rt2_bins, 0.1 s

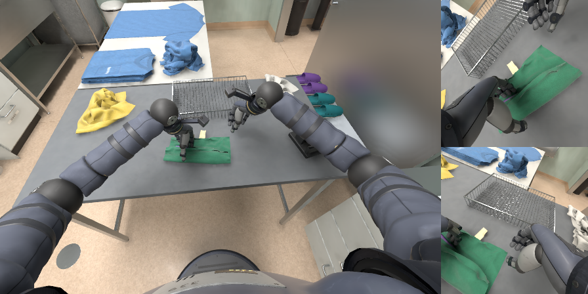R 586 -100 917, -16 34 -93, 99 0 -17, 20, tips 15 29 125, 21 64 125, 4 64 125, -12 65 121, -28 67 110. L 523 75 872, -34 5 -94, -91 22 35, 70, tips 15 -4 124, 21 -89 125, 4 -90 125, -12 -90 122, -27 -92 108. Base. Head -6 54. Camera 123 -7 1438, 58 -6 -81, -10 -99 0

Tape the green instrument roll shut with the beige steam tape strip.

0 128 128 128 128 128 128 202 128 128 128 128 128 128 128 128 128 128 128 128 128 128 128 128 128 127 128 128 126 68 128 128 128 128 128 128 128 128 128 128 128 128 128 128 128 128 128 128 128 128
